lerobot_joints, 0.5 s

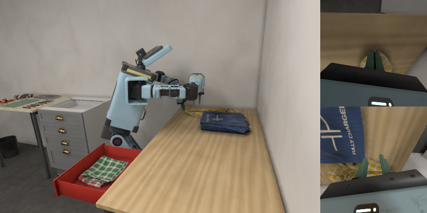R joints 109 21 -80 89 87 -92 -9, 525 -56 997, 3 10 -99, -97 24 0, 33. L joints 111 43 -107 112 68 -73 31, 492 201 868, 23 5 -97, 67 72 20, 2. Torso joints 441. Base. Camera -40 -1550 1448, 16 94 -29, 98 -18 -5
{"right_j1.pos": 108.9, "right_j2.pos": 21.4, "right_j3.pos": -80.1, "right_j4.pos": 89.2, "right_j5.pos": 87.0, "right_j6.pos": -92.4, "right_j7.pos": -8.9, "right_grip.pos": 30, "left_j1.pos": 111.0, "left_j2.pos": 42.7, "left_j3.pos": -107.0, "left_j4.pos": 111.8, "left_j5.pos": 67.6, "left_j6.pos": -72.6, "left_j7.pos": 31.0, "left_grip.pos": 2, "t1.pos": 440.9, "forward.pos": 0.0, "left.pos": 0.0, "turn_left.pos": 0.0}

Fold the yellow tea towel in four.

{"right_j1.pos": 109.5, "right_j2.pos": 16.7, "right_j3.pos": -80.1, "right_j4.pos": 82.6, "right_j5.pos": 87.2, "right_j6.pos": -92.7, "right_j7.pos": -18.9, "right_grip.pos": 30, "left_j1.pos": 113.4, "left_j2.pos": 45.1, "left_j3.pos": -109.3, "left_j4.pos": 121.4, "left_j5.pos": 63.5, "left_j6.pos": -77.4, "left_j7.pos": 38.1, "left_grip.pos": 0, "t1.pos": 439.8, "forward.pos": -0.1, "left.pos": 0.0, "turn_left.pos": 0.0}
